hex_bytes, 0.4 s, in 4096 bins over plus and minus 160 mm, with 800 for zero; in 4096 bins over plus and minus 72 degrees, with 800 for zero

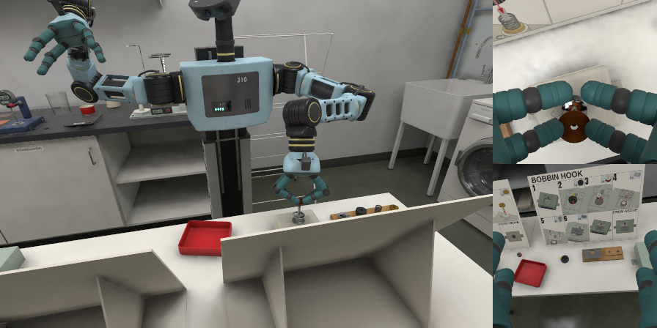R -399 41 626, 23 51 -83, -97 14 -18, 112, tips 19 -66 131, 19 66 131, -19 66 131, -19 -66 131. L 114 384 509, -3 93 -37, -100 0 9, 5, tips 19 11 106, 19 -9 106, -19 -17 109, -19 16 109. Base. Camera 485, -2 46 89, 100 4 0

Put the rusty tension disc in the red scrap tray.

80080080080080080000080080080080080080080080080080080080084789878A7F67FF81BF4E800800800800800800800800800800800800800800800
